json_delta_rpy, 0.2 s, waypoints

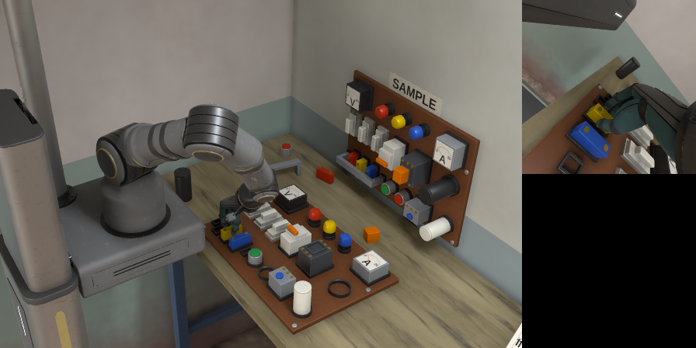R 293 -2 43, -2 2 -100, -3 100 2, 10, tips 13 28 105, 19 51 105, 4 51 105. Base. Camera -361 -1138 1081, 45 70 -56, 84 -54 0

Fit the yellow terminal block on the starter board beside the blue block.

{"arm": {"position": {"x": -0.6, "y": 0.0, "z": -7.1}, "grip": 0.00, "thumb": {"thumb_x": 2.9, "thumb_y": 27.7, "thumb_z": -12.9}, "index": {"index_x": -1.7, "index_y": -16.6, "index_z": -7.8}, "middle": {"middle_x": -0.3, "middle_y": -10.8, "middle_z": -5.0}}, "base": {"forward": -0.2, "left": 0.1, "turn_left": 0.0}}
